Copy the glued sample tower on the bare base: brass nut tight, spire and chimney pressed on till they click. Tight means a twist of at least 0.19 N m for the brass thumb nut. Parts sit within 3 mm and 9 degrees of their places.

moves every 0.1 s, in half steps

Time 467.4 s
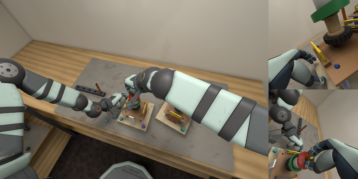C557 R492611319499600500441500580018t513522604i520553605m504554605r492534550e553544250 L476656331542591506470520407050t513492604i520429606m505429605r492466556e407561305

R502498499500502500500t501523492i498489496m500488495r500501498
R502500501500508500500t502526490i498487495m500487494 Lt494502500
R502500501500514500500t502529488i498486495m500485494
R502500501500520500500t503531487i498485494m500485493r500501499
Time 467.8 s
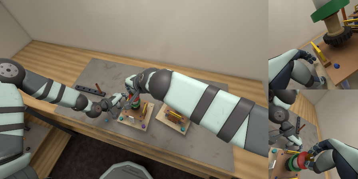C557 R492611319499600500446500584018t512523604i521552605m504554605r492535548e552543250 L476656331542591507470521407050t513492604i520429606m505429605r492466556e407561305

R502500501500522500500
R502500501500520500500t503530487 Lt494502500
R502500501502514499500
hold
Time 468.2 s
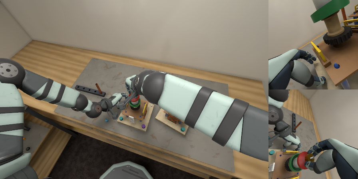C557 R492611319499600500456499590017t511523604i522551604m505554605r492535547e550542250 L476656331542591507470521407049t513491604i520429606m505429605r492466556e407561305

hold
R502500501500508500500
R502500501500516500500e493500506
R502500501500518500500t506530487r500501500
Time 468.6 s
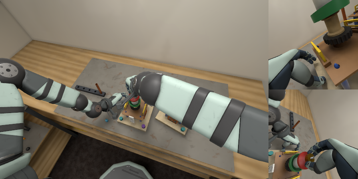C557 R492611319499600500462499593017t509523604i522551604m505554605r492535547e550542251 L476656331542591506470521407050t513491605i520429606m505429605r492466556e407561305

R504500501500516500500
R504500501500512500500
hold
Rt509530487i496487495m500484492 Lt494503499
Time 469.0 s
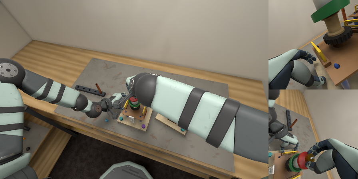C557 R492611319499600500468499595016t509523604i522551604m505554605r492536547e548541251 L476656331542591506470521407050t513491605i520429606m505429605r492466556e408561305

hold
hold
hold
R502500501t510531486
Lt495502500
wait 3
Rt511531486i496486494
hold
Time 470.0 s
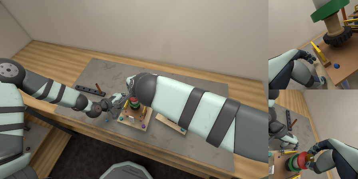C557 R492611319499600500468499595017t510523604i521551605m507555605r492536547e548541251 L476656331542591507470521407050t513492604i520429606m505429605r492466556e408561305

hold
R502500501499508498500
R502500501500514500500
R502500501500518500500
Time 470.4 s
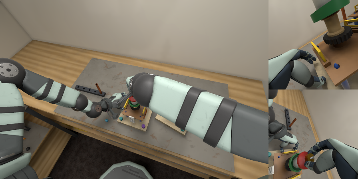C557 R492611319499600500472500596017t511523604i521551605m507554605r492536547e547540251 L476656331542591506470521407050t513492604i520429606m505429605r492466556e408561305

R502498501500518500500
R502498501500512500500t512532485m497483492
hold
Lt495502501
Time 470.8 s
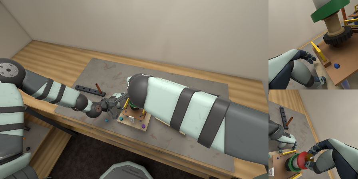C557 R492611319499600500479500598018t510523604i520552605m507554605r492536547e545540251 L476656331542591506470521407050t513492604i520429606m505429605r492466556e408561305

hold
hold
Lt495502500
Rt514532485
hold
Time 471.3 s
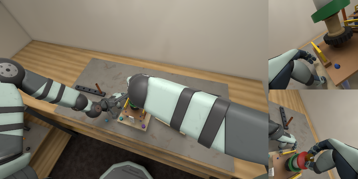C557 R492611319499600500479500598018t511523604i520552605m507554605r492536547e545540251 L476656331542591506470521407050t513491605i520429606m505429605r492466556e407560305

hold
Lt495503499
Rt493522489i498488495m498486493
Rt491507498i499488496m499488495
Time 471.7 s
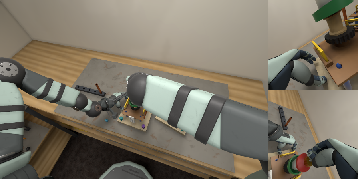C557 R491611321499600500480500598000t525547595i518547603m505548603r492536547e545540251 L476656332542591506470520407051t515492605i520429606m505429605r492466556e407560305

Lt493502499
Rt492506498m499488495
Rt491509496i497487495m498487494 Lt493502499
Rt491510496i497487495
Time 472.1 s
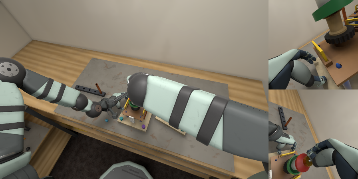C557 R492611320499600501480499598000t526546596i519546604m504546604r492536547e545540251 L476656331542591506470520407050t515492604i520429606m505429605r492466556e407561305

Rm500487494 Lt492502500
Ri499486494
R504502491t492510495i498485494m501488494
Rt491511494m501488493 Lt491502500
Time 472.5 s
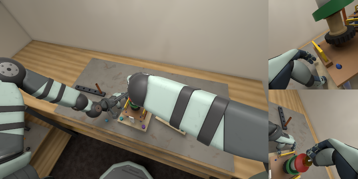C557 R492611320499600501480499598000t528546597i522545604m505544604r492536547e545539251 L477656331542591506470520407050t515492604i520429606m505429605r492466556e407560305

Rt490513493i495486494m499488493
Ri495486494m498489494
Rm499488494
hold
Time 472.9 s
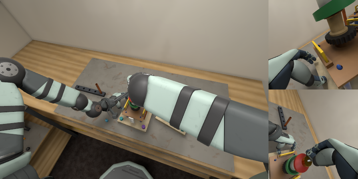C557 R492611320499600501480499598000t528545598i521544605m505543604r492536547e545539251 L477656331542591506470520407050t515492605i520429606m505429605r492466556e407560305

Ri495485493m499488493
Rt490514493 Lt490502499
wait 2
R500504492498500499500t491513492
R498504494
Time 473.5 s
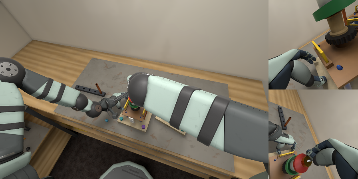C557 R492611320499600501480499598000t527546598i520544605m505542603r492536547e545539251 L477656331542591506470520407050t514492605i520429606m505429605r492466556e407560305

R497504497 Lt490502499
R497504497
R495502495
R495500495 Lt490502499
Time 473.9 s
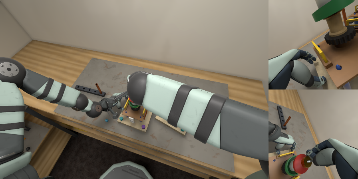C557 R492611321500600501481499598000t527546598i519544605m505540603r492536547e544540252 L477656331542591506470520407050t514492604i520429606m505429605r492466556e407560305

R491500498
R490498501
R490494501m499492495
R489490499t491514492i496485493m499492495
